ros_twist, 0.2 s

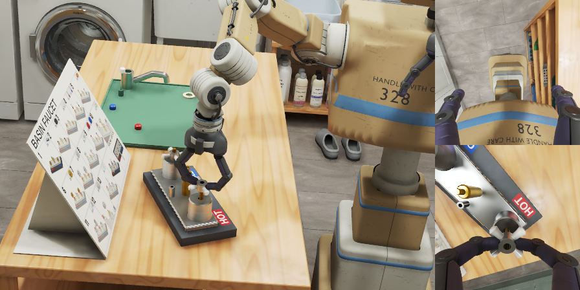R 441 -482 972, 0 0 -100, 26 97 0, 18, tips 0 -18 130, 0 17 130. L 284 -8 1186, 0 0 -100, 0 -100 0, 126, tips 0 75 146, 0 -74 147. Base. Camera 1752 -337 1810, -87 -8 -48, -13 99 8

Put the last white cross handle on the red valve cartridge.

right_twist: {linear: {x: -0.002, y: 0.002, z: -0.025}, angular: {x: 0.00, y: 0.00, z: 0.00}}
right_gripper: {position: 0.003}
right_thumb: {thumb_x: 0.000, thumb_y: 0.000, thumb_z: 0.000}
right_index: {index_x: 0.000, index_y: 0.000, index_z: 0.000}
left_twist: {linear: {x: 0.000, y: 0.000, z: 0.000}, angular: {x: 0.00, y: 0.00, z: 0.00}}
left_gripper: {position: 0.126}
left_thumb: {thumb_x: 0.000, thumb_y: 0.000, thumb_z: 0.000}
left_index: {index_x: 0.000, index_y: 0.000, index_z: 0.000}
cmd_vel: {linear: {x: 0.000, y: 0.000}, angular: {z: 0.00}}
